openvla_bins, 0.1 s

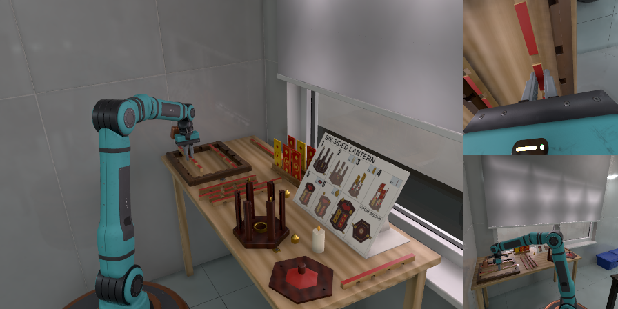R -205 13 1954, 8 93 37, -91 21 -35, 13. Base. Camera 833, -6 -92 -40

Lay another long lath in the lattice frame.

128 128 128 128 128 128 0 128 128 128
